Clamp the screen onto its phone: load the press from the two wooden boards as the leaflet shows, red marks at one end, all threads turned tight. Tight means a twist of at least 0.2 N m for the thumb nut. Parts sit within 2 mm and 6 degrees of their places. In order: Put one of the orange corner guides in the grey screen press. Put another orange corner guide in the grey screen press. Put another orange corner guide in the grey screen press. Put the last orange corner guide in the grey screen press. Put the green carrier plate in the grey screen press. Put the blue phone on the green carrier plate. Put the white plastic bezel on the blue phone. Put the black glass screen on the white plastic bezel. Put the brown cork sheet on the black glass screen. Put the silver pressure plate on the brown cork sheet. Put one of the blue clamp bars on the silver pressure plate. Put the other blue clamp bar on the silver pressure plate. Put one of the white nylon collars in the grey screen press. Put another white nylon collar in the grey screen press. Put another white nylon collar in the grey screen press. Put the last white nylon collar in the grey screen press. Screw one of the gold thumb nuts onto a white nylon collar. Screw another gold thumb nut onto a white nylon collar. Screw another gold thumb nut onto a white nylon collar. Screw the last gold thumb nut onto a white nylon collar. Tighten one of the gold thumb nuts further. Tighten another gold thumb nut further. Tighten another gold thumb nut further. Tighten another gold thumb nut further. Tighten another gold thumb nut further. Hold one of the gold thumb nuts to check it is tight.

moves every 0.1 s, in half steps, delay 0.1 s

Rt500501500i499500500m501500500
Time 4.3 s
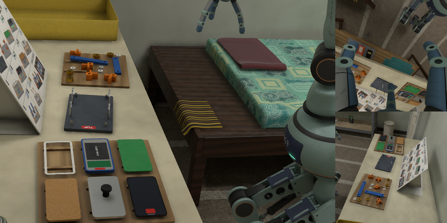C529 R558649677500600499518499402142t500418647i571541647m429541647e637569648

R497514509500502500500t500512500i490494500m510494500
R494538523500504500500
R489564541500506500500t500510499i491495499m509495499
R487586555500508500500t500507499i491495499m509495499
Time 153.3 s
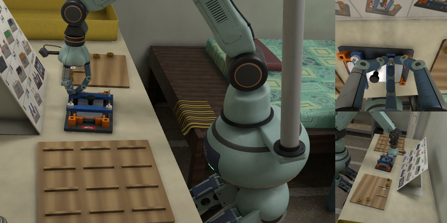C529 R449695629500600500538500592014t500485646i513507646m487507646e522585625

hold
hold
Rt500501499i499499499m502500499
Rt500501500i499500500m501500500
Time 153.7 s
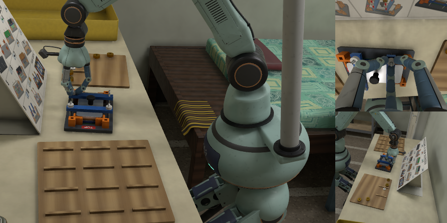C529 R449696628500600500538500592014t500485646i513507646m487507646e522586625

Rt500498500i502501500m498501500
Rt500495500i504502500m496502500
Rt500494500i505503500m494503500
hold
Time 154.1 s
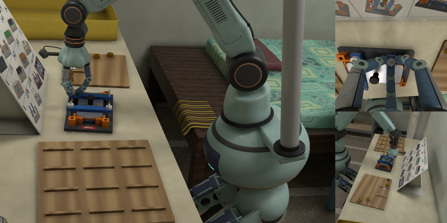C529 R449696628500600500538500592020t500481646i516509646m485509646e522586625

Rm498502500
hold
R500498500
hold
R499484503
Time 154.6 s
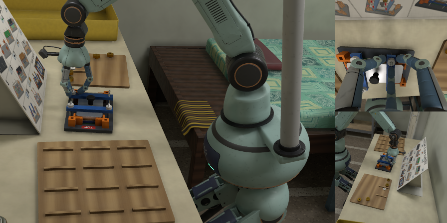C529 R449696628500600500538500592027t500478647i519511647m482511646e522586625

R501458504500502500500
R498448516500504500500
R495456535500508500500
R489476566500516500500
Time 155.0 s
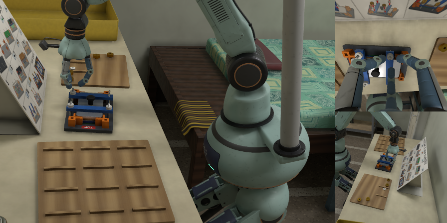C529 R449688630500600500540500592027t500478647i519511647m482511646e525583625

R483492596500522500500
R482504619500526500500
R481512629502528499500
R481518629502528499500
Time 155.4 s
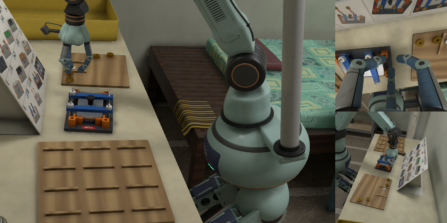C529 R446686649500600499553501585027t500478647i519511647m482511646e522585632

R481524632500530500500
R480526627501530502500
R482528623503528501500
R484530605503522501500
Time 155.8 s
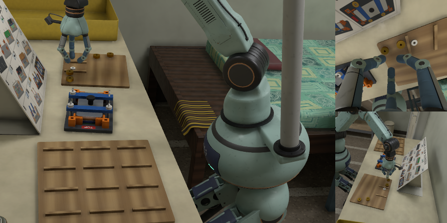C529 R442690678500600499571501570027t500478647i519511647m482511646e514594645

R487534574503516501500
R493528539501510502500
R498514516
hold
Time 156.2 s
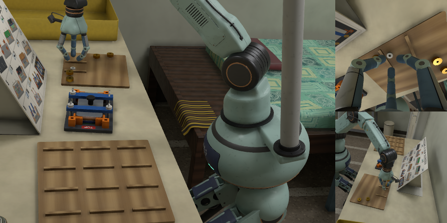C529 R439697695500600499580500561027t500478647i519511647m482511646e509603654

hold
R499500498
R499506498
R499516496
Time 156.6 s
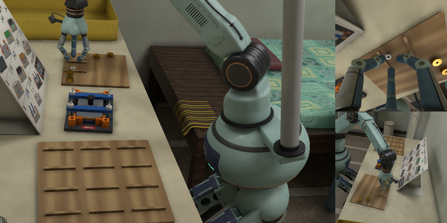C529 R439697695500600500580500560027t500478647i519511647m482511646e509603654

R499526496
R499532498
R500530500
R500526500
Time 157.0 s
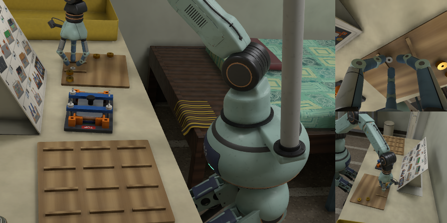C529 R439702694500600500580500560027t500478647i519511647m482511646e508604655

R500518500
hold
R500504500
Rm499500500
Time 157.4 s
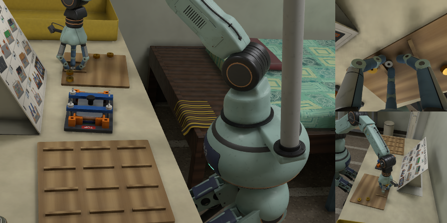C529 R439706694500600500580500560027t500478646i519511646m482511646e507606655

hold
Rt500511500i491495500m509494500
Rt500503499i497498499m503498499
Rt500503499i496498499m504498499
Rt500503499i496498499m504498499
R500486500
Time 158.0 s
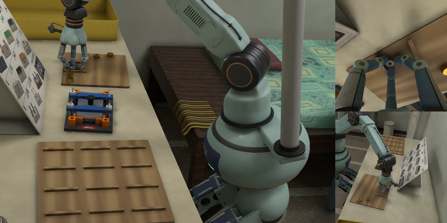C529 R439706694500600500580500560017t500483646i514508646m485509646e507606655

R500456500
R506438491m502497499
R516444474i499499499
R530456448
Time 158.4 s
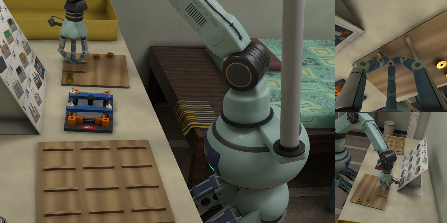C529 R440698694499600500580501560014t500485646i512507646m487509647e509602654

R545468424
R557474403
R565474393
R567476389
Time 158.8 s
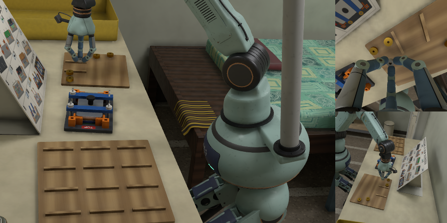C529 R449691678499600500580501560014t500485647i512507646m486508647e519590643

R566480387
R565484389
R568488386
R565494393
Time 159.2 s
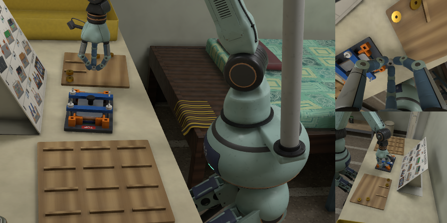C529 R463686654499600501580500560014t500485647i512507645m486508647e534578631

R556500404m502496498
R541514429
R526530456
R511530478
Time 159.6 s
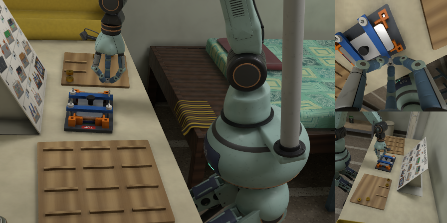C529 R476687634499600501580500560014t500485647i512507645m486508646e546573624

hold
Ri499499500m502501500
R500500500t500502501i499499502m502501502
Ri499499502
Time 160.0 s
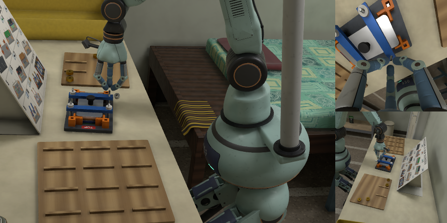C529 R477690631500600500580500560010t500487646i511506645m488505645e545573624

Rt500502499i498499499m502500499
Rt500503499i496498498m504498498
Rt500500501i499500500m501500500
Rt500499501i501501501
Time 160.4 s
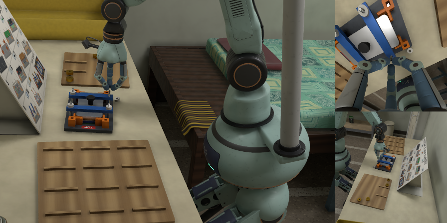C529 R477691631500600500580500560004t500490646i509505645m491505645e545573624

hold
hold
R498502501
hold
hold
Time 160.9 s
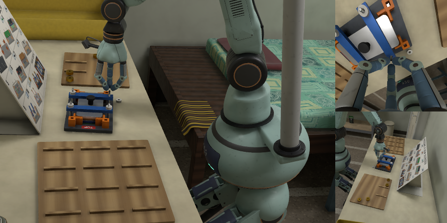C529 R477691631500600500580500560006t500489647i510506646m491506646e545574624

hold
R504482507500490500500t500490500i509505500m490505500
R511466517500474500500
R520474533500454500500
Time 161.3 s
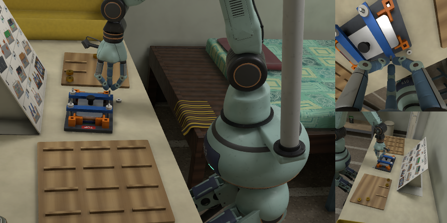C529 R477689631500600500578500563010t500486647i511507646m489507646e546573624

R529488546502434499500
R531500549502428499500
R529510546502430499500
R521528534502446499500
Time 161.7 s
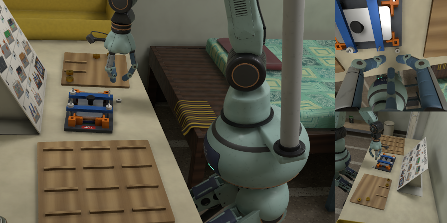C529 R483686640500600500544500590027t500479647i518511646m481511646e551571625

R512544521502468499500
R505556511500484500500
R502556503
R500534500
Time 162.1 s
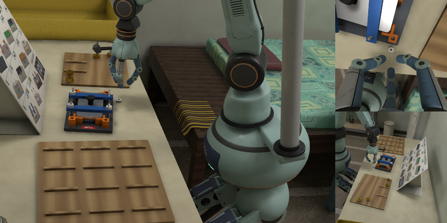C529 R486695645500600500516500599027t500479647i519511646m481511646e547573626

hold
R500500500
hold
R500504500
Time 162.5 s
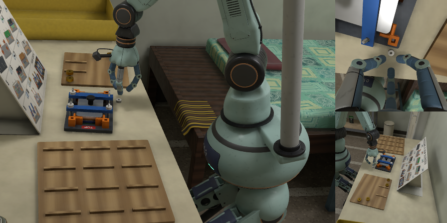C529 R486699645500600500516500599027t500479647i519511646m481511646e544574627

R502526499
R502548499
R500544500
R500528500
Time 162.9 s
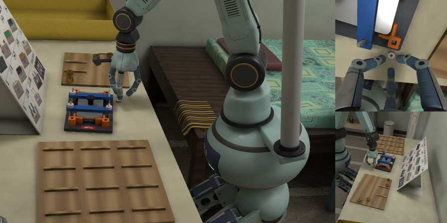C529 R486704645500600500516500599027t500479647i519511646m481511646e540575628

R500512500500500500500
hold
hold
R500502500t500510500i491495500m509495500
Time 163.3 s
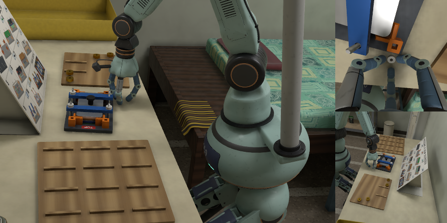C529 R486708645500600500516500599027t500479646i518511646m481511646e537577629

Rt500502499i497498499m503498499
Rt500503499i496498499m504498499
Rt500503499i496497498m503498499
R500484500
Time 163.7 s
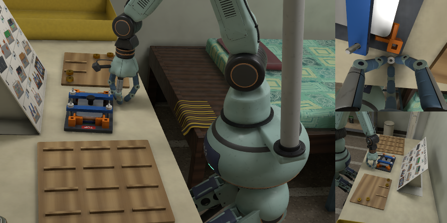C529 R486708645500600500516500599018t500482646i515509646m486508646e537577629

R500452500
R500424500
R501410497
R493420490
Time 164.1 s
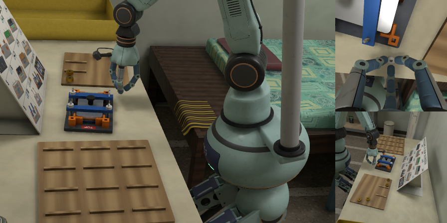C529 R486696645500600500516500599015t500483647i514509646m488506645e544574627

R483440475
R474470458
R464492440
R466514443
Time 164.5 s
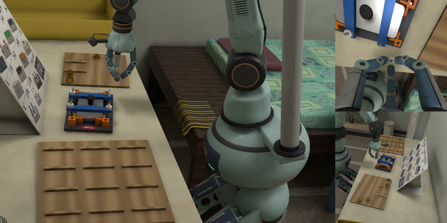C529 R482685638500600500516500599015t500483647i514509646m488506645e551571625

R476532461
R488532482
R496514493
hold
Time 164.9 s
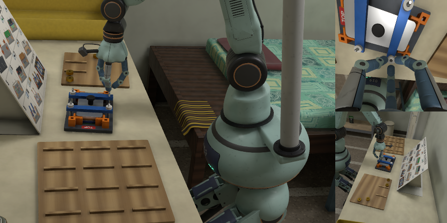C529 R477690631501600500516500599015t500483647i514509646m488506645e545573624

R500500500t500503499i498496499
hold
hold
R506500501
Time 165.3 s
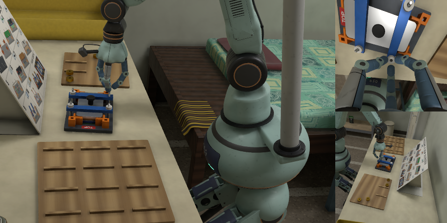C529 R477690631500600500516500599015t500484647i515509647m488506645e545573624

R509500503
R507502503
R503506501
R500516500
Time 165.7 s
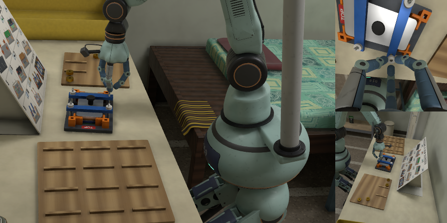C529 R479691631500600500516500599015t500484647i515509647m488506645e546573624

R500526500
R500522500
R500514500
hold
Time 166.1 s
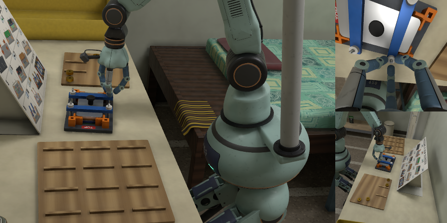C529 R479695631500600500516500599015t500484647i515509647m488506645e543574624

R500502500
hold
hold
Rt500501499i498498499
Rt500501500i499500500
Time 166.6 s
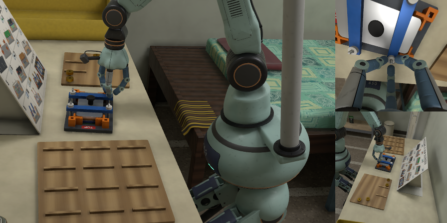C529 R479696631500600500516500599015t500484647i515509647m488506645e542574624

Rt500498500i502501500m498501500
Rt500496500i504502500m496502500
Rt500492500i507503500m492504501
Ri505502500m493504501
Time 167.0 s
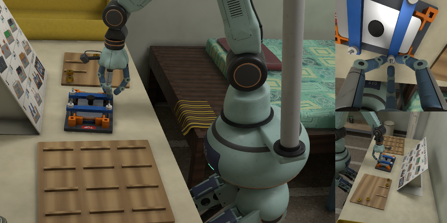C529 R479696631500600500516500599021t500480647i517510647m486508645e542574624

Rm495504501
Rt500499500m497502501
hold
R500498500
R500484500500498500500
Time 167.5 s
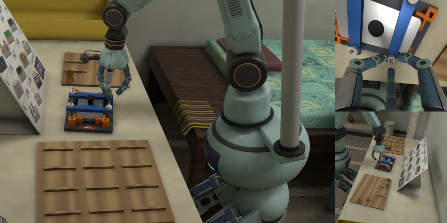C529 R479696631500600500516500599033t500475647i521512647m480512647e542574624

R498460501500496500500
R490450510500482500500
R477458523500458500500
R466476535502436499500
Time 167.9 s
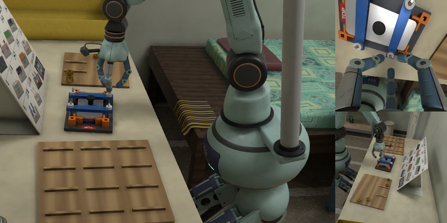C529 R478688632500600500510500600033t500475647i521512647m479512647e546573624

R458490541502420499500
R455498545500414500500
R454500546500410500500
R452502547500408500500
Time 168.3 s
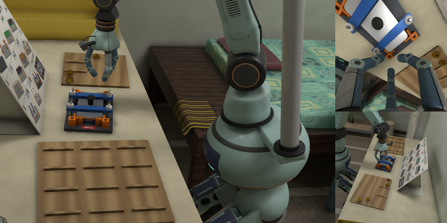C529 R469685641500600500455500590033t500475647i521512647m479512647e541575626

R452502547502410499500
R452504547503410501500
R454506543501410502500
R454510546500410500500
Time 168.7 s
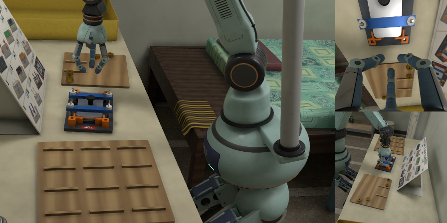C529 R459685651501600500409501541033t500475647i521512647m479512647e531580631

R452514547500408500500
R454520546501410502500
R455526545501412502500
R459532543502418499500
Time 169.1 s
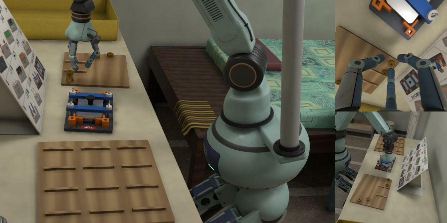C529 R448689661500600499404500473033t500475647i521512647m479512647e521586636

R461540536502428499500
R474534525501450502500
R489516512501476502500
hold
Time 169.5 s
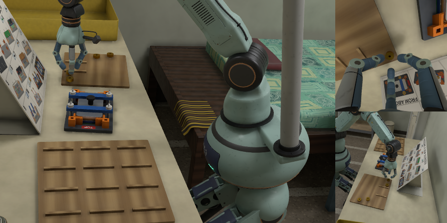C529 R441696669501600500430501429033t500475647i521512647m479512647e513595641

hold
hold
R500514500
R501526502
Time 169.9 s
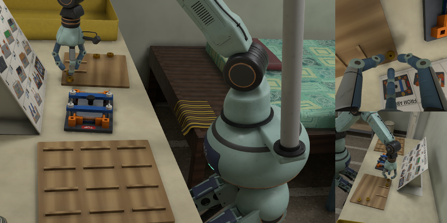C529 R440696669501600500432501427033t500475647i521512647m479512647e513595641

R501532502
R501532502
R500530500
R500524500
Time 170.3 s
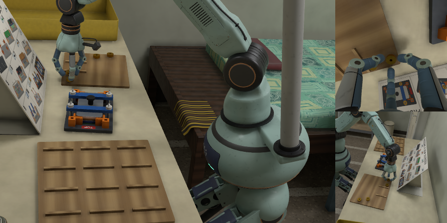C529 R441703669501600500432501427033t500475647i521512647m479512647e510597642

hold
R500504500
Rm499501500
hold
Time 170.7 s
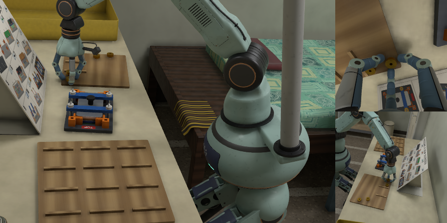C529 R441706669500600500432501427033t500475647i521512647m479512647e510598642

Rt500506500i495497500m504498500
hold
Rt500506500i495497500
Rt500506500i499499499m505497500
Rt500506500
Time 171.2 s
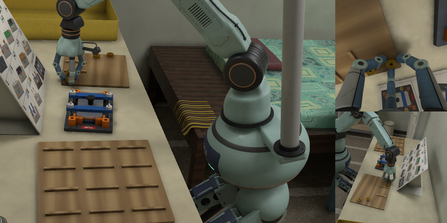C529 R441706669501600500432501427024t500481647i519511648m483510647e510598642

Rt500502499i496498498m501499499
Rt500504498i491495497m505496497
Rt500507495i488494495m510494494
Rt500509496i488494495m512493494
